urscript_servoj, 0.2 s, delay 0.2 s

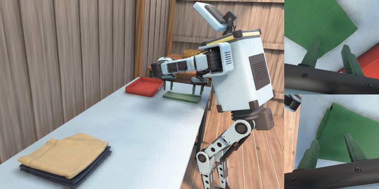R joints 91 17 -94 128 -116 94 -33, 278 -17 65, 3 4 -100, 59 81 5, 51. L joints 96 24 -86 93 74 -86 33, 493 72 66, 0 -4 -100, 59 80 -3, 43. Torso joints 434. Base. Camera -576 1469 636, 65 -68 -34, -71 -71 4
servoj([1.5843, 0.3010, -1.6454, 2.2405, -2.0316, 1.6329, -0.5832]) # right
rq_move(137) # right
servoj([1.6691, 0.4119, -1.4923, 1.6316, 1.2914, -1.4994, 0.5771]) # left
rq_move(155) # left
set_torso([0.434])
set_base([0.000, 0.000, 0.0000])

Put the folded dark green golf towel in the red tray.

servoj([1.5556, 0.3141, -1.6309, 2.2594, -2.0728, 1.6580, -0.4146]) # right
rq_move(125) # right
servoj([1.6750, 0.3987, -1.4960, 1.6012, 1.3196, -1.4999, 0.3843]) # left
rq_move(146) # left
